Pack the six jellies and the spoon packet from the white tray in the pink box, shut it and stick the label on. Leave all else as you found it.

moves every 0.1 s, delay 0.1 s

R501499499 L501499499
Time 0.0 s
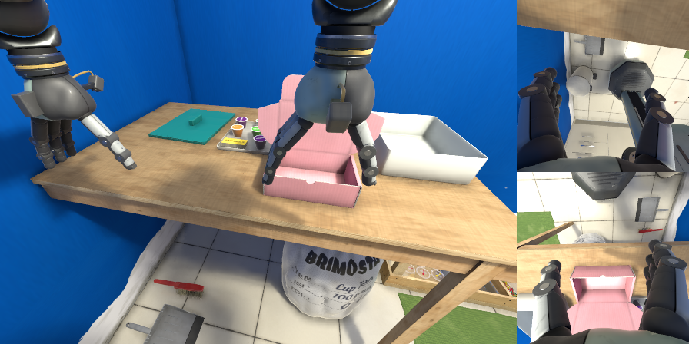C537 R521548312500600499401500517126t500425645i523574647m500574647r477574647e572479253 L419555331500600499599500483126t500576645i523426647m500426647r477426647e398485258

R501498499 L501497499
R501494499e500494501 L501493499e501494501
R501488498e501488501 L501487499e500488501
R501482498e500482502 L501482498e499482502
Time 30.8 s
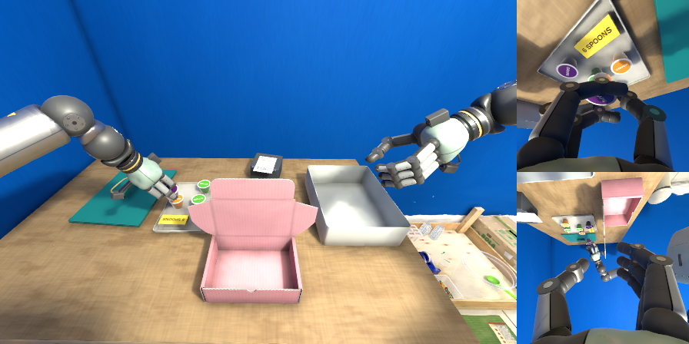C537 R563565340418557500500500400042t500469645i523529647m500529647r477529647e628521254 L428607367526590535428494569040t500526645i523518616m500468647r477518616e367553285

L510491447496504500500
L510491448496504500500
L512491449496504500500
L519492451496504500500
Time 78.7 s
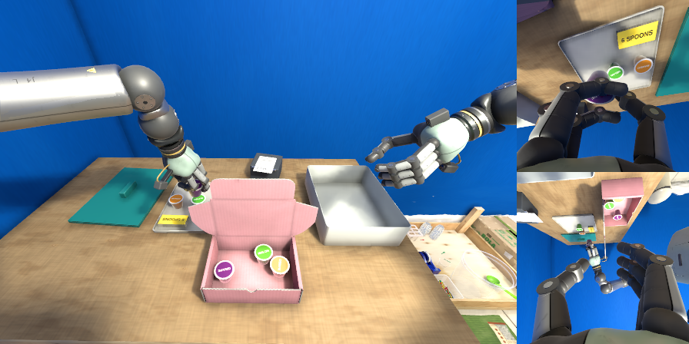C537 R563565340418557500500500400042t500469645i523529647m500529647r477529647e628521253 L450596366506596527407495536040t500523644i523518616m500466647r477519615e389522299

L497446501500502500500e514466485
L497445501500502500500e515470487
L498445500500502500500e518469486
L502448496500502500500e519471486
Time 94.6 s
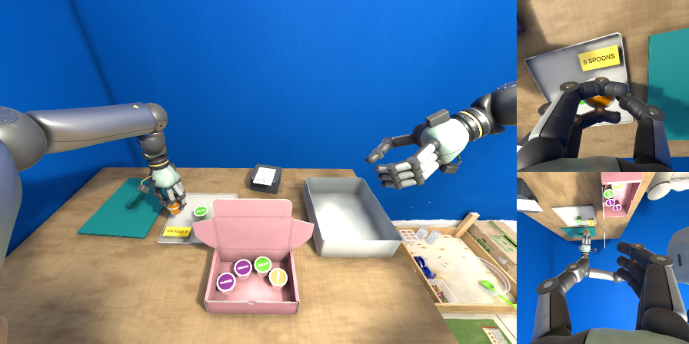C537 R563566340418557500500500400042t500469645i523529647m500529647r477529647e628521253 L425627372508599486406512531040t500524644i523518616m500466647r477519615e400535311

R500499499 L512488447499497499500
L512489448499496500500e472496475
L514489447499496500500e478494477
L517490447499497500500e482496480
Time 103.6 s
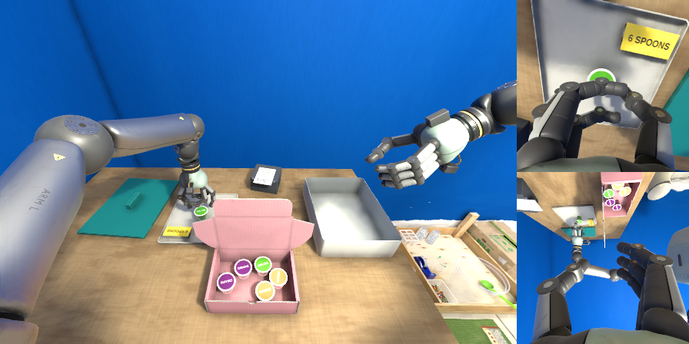C537 R563565340418557500500500400042t500469645i523529647m500529647r477529647e628521253 L443640384503599489400502492059t500534644i523518616m500457646r477519615e422543322

L499515498
hold
hold
hold
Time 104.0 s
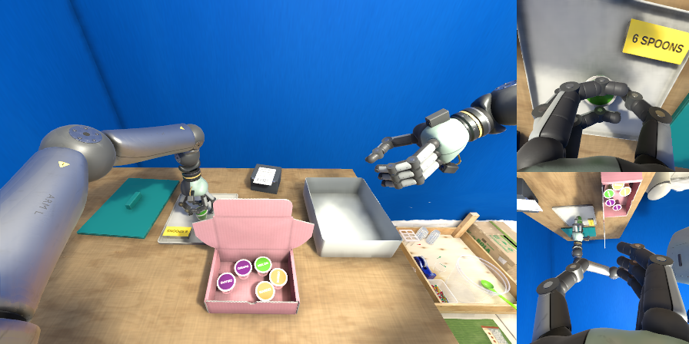C537 R563565340418557500500500400042t500469645i523529647m500529647r477529647e628521253 L443646383503599489400502492059t500534644i523518616m500457646r477519615e421547322

hold
hold
L500499498
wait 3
Lt500495501m500505500
hold
Lt500495500
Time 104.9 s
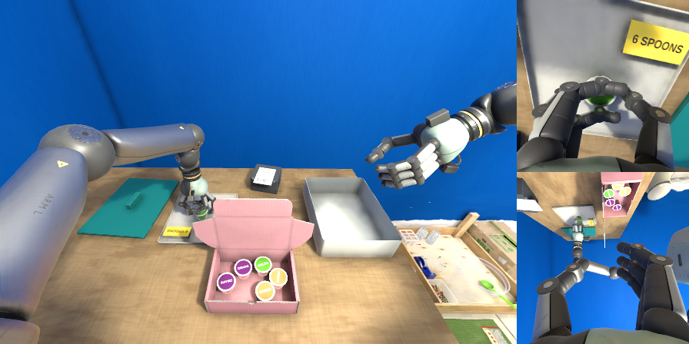C537 R563565340418557500500500400042t500469645i523529647m500529647r477529647e628521253 L443646383503599489400503492058t500533645i523518616m500458646r477519615e421547322

Lt500495500m500504500
Lm500504500
hold
Lm500503501
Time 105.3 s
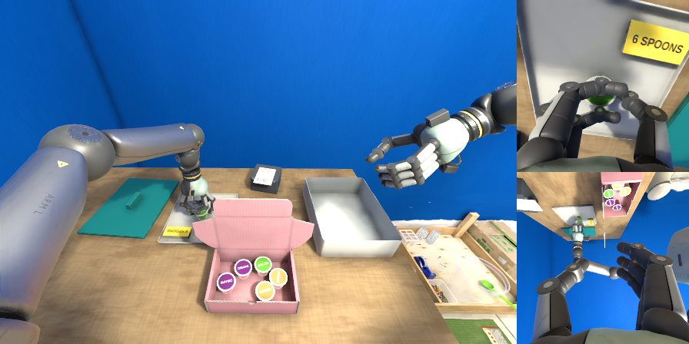C537 R563565340418557500500500400042t500469645i523529647m500529647r477529647e628521253 L443646383503599489400503492047t500528645i523518616m500464647r477519615e421547322

Lt500498500m500503501
Lt500497499
Lt500496499m500505500
Lt500495499
hold
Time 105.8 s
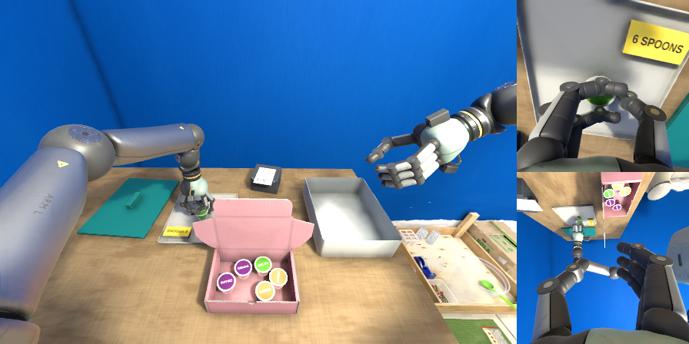C537 R563565340418557500500500400042t500469645i523529647m500529647r477529647e628521253 L443646383503599489400503492043t500526645i523518616m500465648r477519615e421547322

L500498498t500496499
L500490498
L499479498t500497499
L498466494
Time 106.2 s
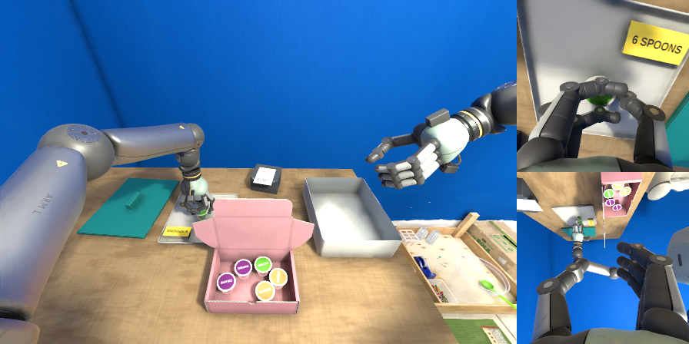C537 R563565340418557500500500400042t500469645i523529647m500529647r477529647e628521253 L443644383503599489400502492042t500525645i523518616m500465648r477519615e420546322

L495459487500499500500
L491465472500497500500e471474485
L486475459500495500500
L484484452500494500500
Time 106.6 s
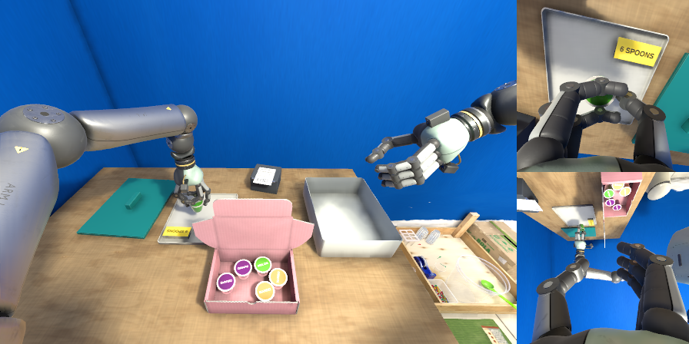C537 R563565340418557500500500400042t500469645i523529647m500529647r477529647e628521253 L441629377503599490401502490041t500525644i523518616m500465648r477519615e412536317

L483487451499494500500e457490473
L483489450499494500500e463488472
L485489450499494500500e463493470
L487489449499494500500e464501470
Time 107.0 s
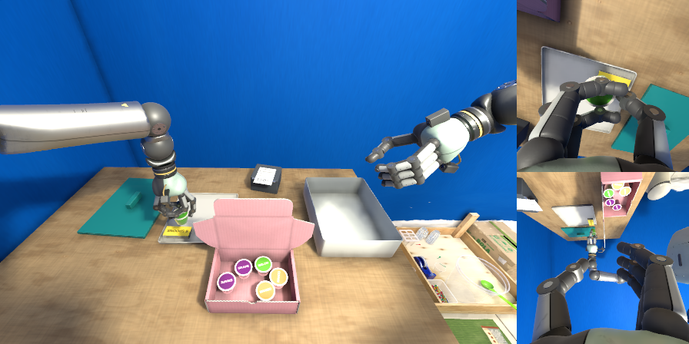C537 R563565340418557500500500400042t500469645i523529647m500529647r477529647e629521253 L435623357504599490402502481041t500525644i523518616m500465648r477519615e391530304

L489490449499493500500e467504470
L496490449499492500500e473504473
L506492450499492500500e482498478
L521495456499492500500e494493489
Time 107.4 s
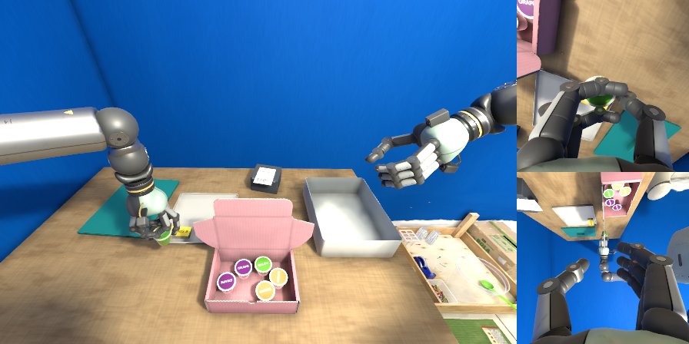C537 R563565340418557500500500400042t500469645i523529647m500529647r477529647e629521254 L431619335505599491404502471041t500525644i523518616m500465648r477519615e376532291

L535498464499491500500e507492504
L545502475499492500500e518489517
L550504484500493500500
L552505490500493500500
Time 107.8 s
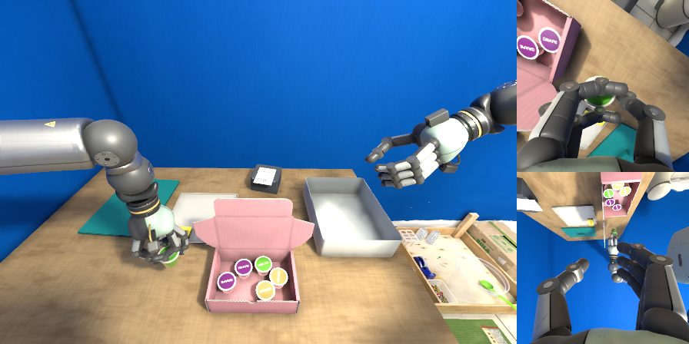C536 R563565340418557500500500400042t500469645i523529647m500529647r477529647e628521254 L444618320506599491409502459041t500524644i523518616m500465648r477519615e378528291

L552506492500494499500
L552506492500494499500
L551506492500494499500
L549506494500494499500
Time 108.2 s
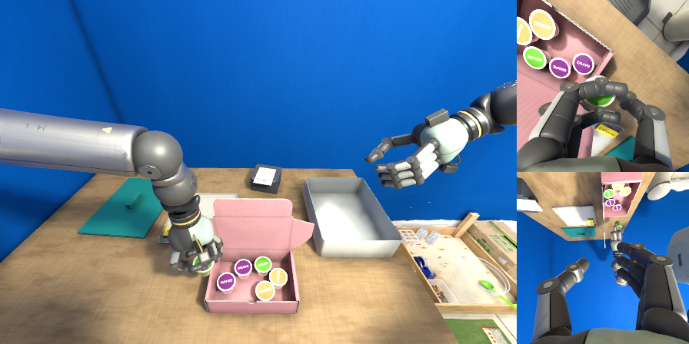C537 R563565340418557500500500400042t500469645i523529647m500529647r477529647e628521254 L466621316506599491413501451041t500524644i523518616m500465648r477519615e394525304

L545505494500495499500
L534504495500496499500
L523502496500497499500
L510500498
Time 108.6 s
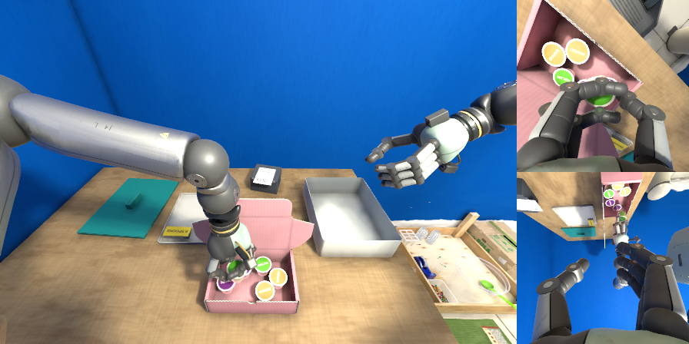C537 R563565340418557500500500400042t500469645i523529647m500529647r477529647e628521253 L485624314507599492417501444041t500524644i523518616m500465648r477519615e410525313

hold
hold
hold
L499500499
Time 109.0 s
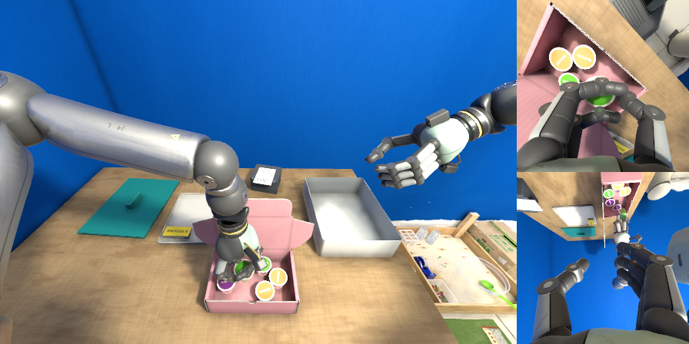C537 R563565340418557500500500400042t500469645i523529647m500529647r477529647e628521254 L488624313508599492418502443041t500524644i523518616m500465648r477519615e413525314

hold
hold
L499500500
hold
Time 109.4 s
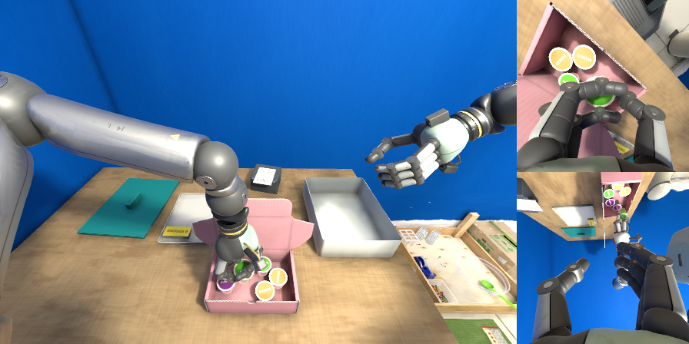C537 R563565340418557500500500400042t500469645i523529647m500529647r477529647e628521254 L488624313508599492418502443041t500524644i523518616m500465648r477519615e413526314

hold
hold
L499507498
L500517498e506508505
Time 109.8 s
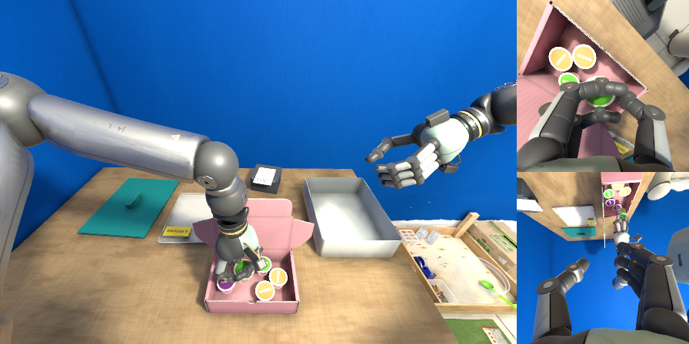C537 R563565340418557500500500400042t500469645i523529647m500529647r477529647e628521254 L488625314508599492418502443041t500524644i523518616m500465648r477519615e413526314

L500527498e508513508
L500533499
L499532499
L499528499
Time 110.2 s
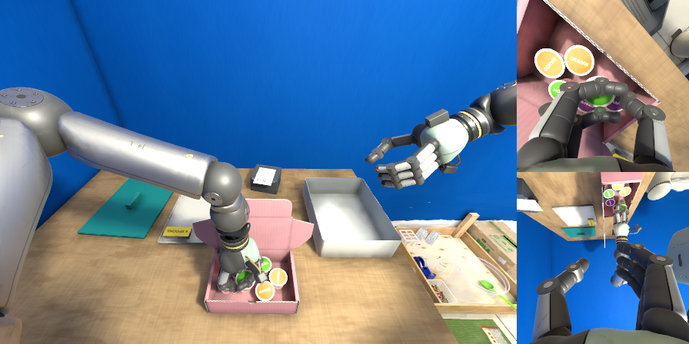C537 R563566340418557500500500400042t500469645i523529647m500529647r477529647e628521254 L488637313508599491418501443041t500524644i523518616m500465648r477519615e415531317

L499520499
L499514499
L499507499
hold
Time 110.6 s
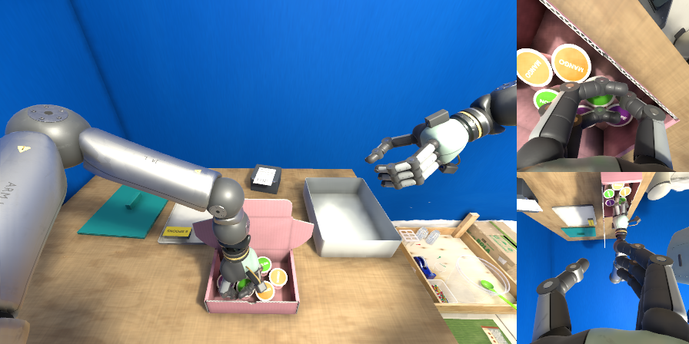C537 R563566340418557500500500400042t500469645i523529647m500529647r477529647e628521253 L488646313508599491418502443041t500524644i523518616m500465648r477519615e417538320

hold
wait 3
L499498500
hold
hold
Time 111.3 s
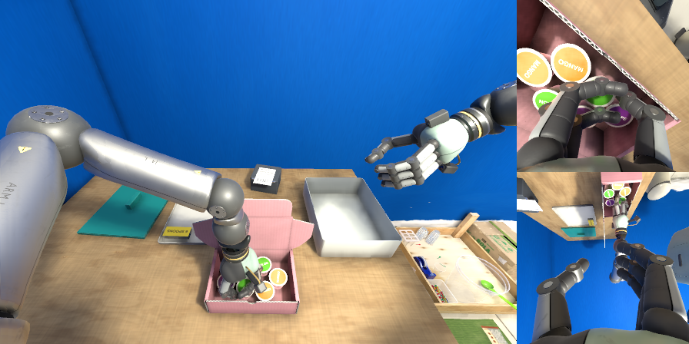C537 R563566340418557500500500400042t500469645i523529647m500529647r477529647e628521253 L488645313508599492418502443041t500524644i523518616m500465648r477519615e417539320

hold
Lt500506500m500494500
hold
Lt500506500m500494500
Lt500506500m500495500
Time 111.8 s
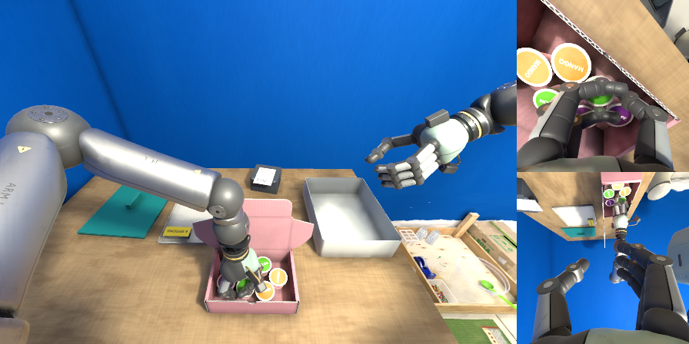C537 R563566340418557500500500400042t500469645i523529647m500529647r477529647e628521253 L488645313508599492418502443050t500529645i523518616m500461648r477519615e417538320

Lm500497499
hold
hold
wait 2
L499489499
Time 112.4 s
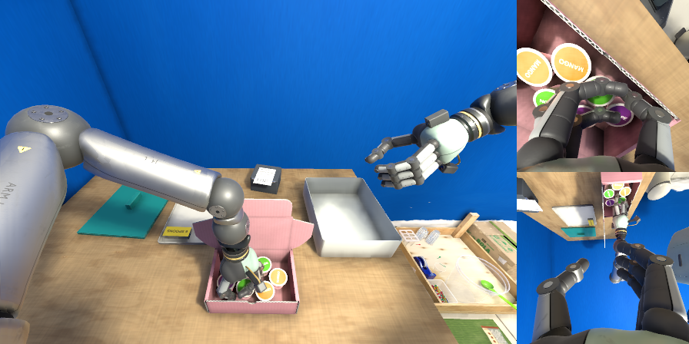C537 R563566340418557500500500400042t500469645i523529647m500529647r477529647e628521253 L488645313508599492418502443058t500533644i523518616m500457647r477519615e417538320

L498477499e497483494
L495465499501501500500
L491461499500503500500
L485470501500509500500
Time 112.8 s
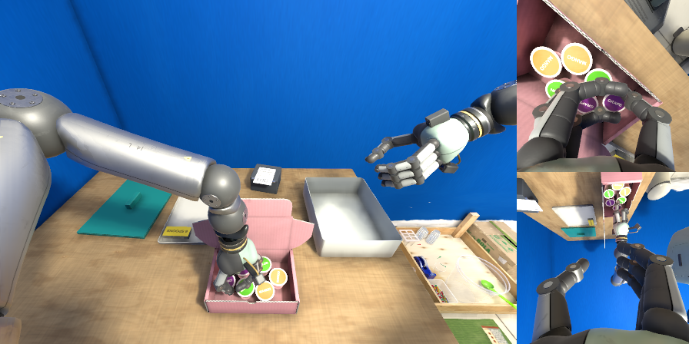C537 R563565340418557500500500400042t500469645i523529647m500529647r477529647e628521253 L487634313508599492417502444058t500534644i523518616m500457647r477519615e415532317

L480485502501515500500
L476495503501518499500
L474499502500519499500
L472500502500519500500e481498490
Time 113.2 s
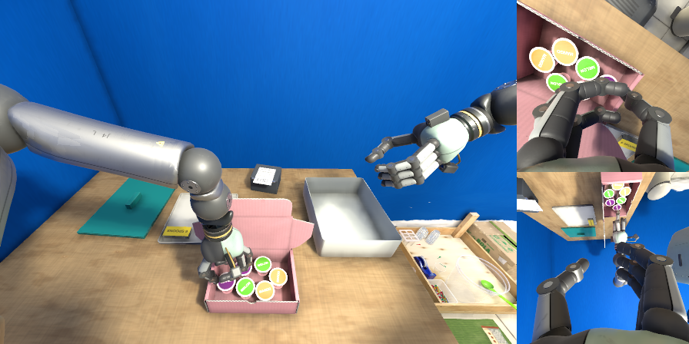C537 R563565340418557500500500400042t500469645i523529647m500529647r477529647e628521254 L478628315507599492407504464058t500534644i523518616m500457647r477519615e406527312

L472500502501519500500
L473499502502519499500
L473500502501519500500
L473500504501519500500
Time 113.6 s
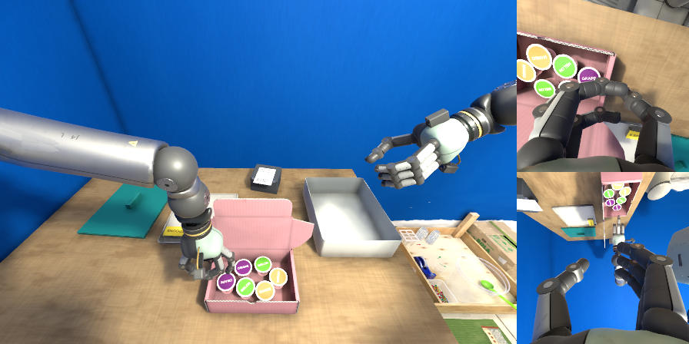C537 R563565340418557500500500400042t500469645i523529647m500529647r477529647e628521254 L467628316506599492400505492058t500534644i523518616m500457647r477519615e397527307

L474500505501519500500
L475500505501519500500e485499489
L477499507501519500500
L479500509501519500500
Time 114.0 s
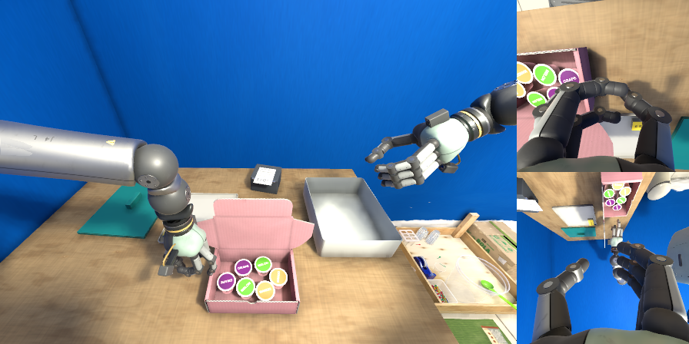C537 R563565340418557500500500400042t500469645i523529647m500529647r477529647e628521254 L456629318504600492402506520058t500534644i523518616m500457647r477519615e389528302

L479500510501519500500
L481500512501519499500
L482501513501520499500
L483501514501519500500
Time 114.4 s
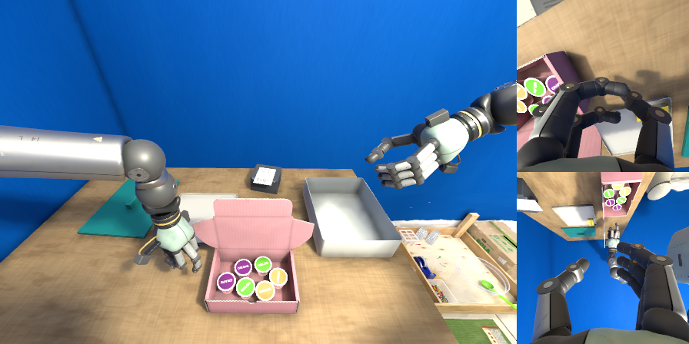C537 R563565340418557500500500400042t500469645i523529647m500529647r477529647e628521254 L447629324503600492412507547058t500534644i523518616m500457647r477519615e384529298

L484500516501519500500e500497499
L486500517501519500500
L488500519502519500500
L489501520501519499500
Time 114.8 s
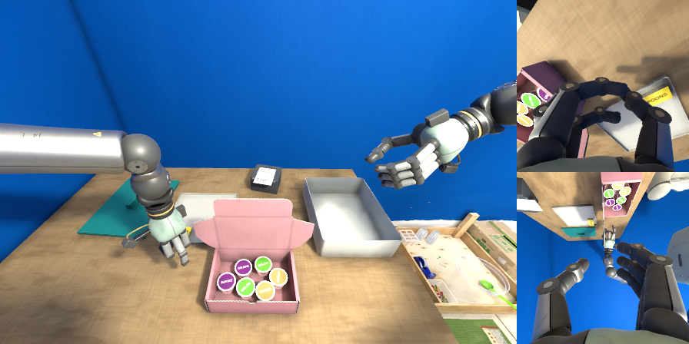C537 R563565340418557500500500400042t500469645i523529647m500529647r477529647e628521254 L441629331501600493429506570058t500534644i523518616m500457647r477519615e383529297

L490501521501519499500
L490502523501519500500e505507508
L491501524502519500500
L492501524501519499500
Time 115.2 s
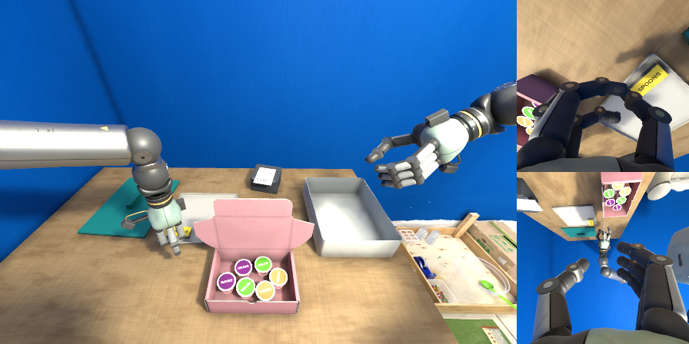C537 R563565340418557500500500400042t500469645i523529647m500529647r477529647e628521254 L436630341501600494452506588058t500534644i523518616m500457647r477519615e385530299

L493501524501519499500
L493501525502519500500
L492501525502519500500e509506510
L492501523501518499500
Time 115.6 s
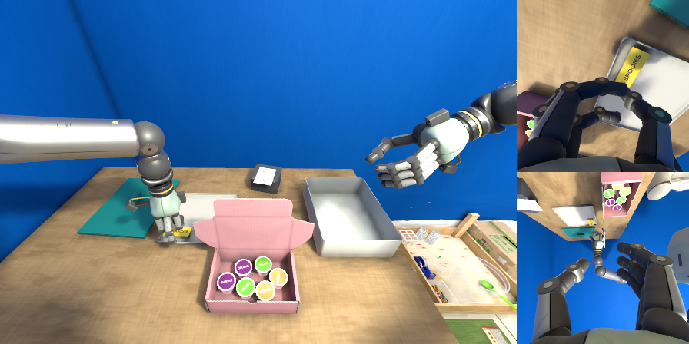C537 R563565340418557500500500400042t500469645i523529647m500529647r477529647e628521253 L433631353500600496479504598058t500534644i523518616m500457647r477519615e388530302

L493501521501517499500
L494500517501514500500
L496500511501509500500
L499500505501504500500
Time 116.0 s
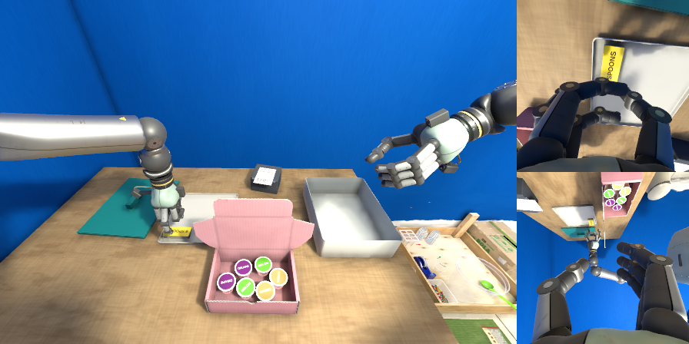C537 R563565340418557500500500400042t500469645i523529647m500529647r477529647e628521253 L430632361500600496502504600058t500534644i523518616m500457647r477519615e392532305

hold
hold
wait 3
L500499498
hold
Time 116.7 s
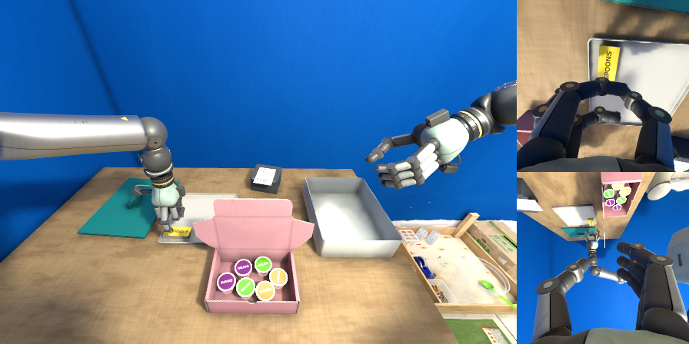C537 R563565340418557500500500400042t500469645i523529647m500529647r477529647e628521253 L430632362500600497504503600058t500534644i523518616m500457647r477519615e392532306

hold
L500499499
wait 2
L498507502e502509505
L496515505e502516507
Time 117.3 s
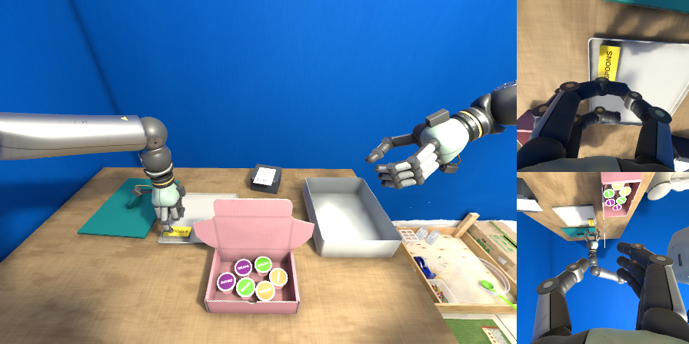C537 R563565340418557500500500400042t500469645i523529647m500529647r477529647e628521253 L430632362500600497504503600058t500534644i523518616m500457647r477519615e392532306

L494524508e504519509
L493529510e505523510
L495527506e503524508
L498523502
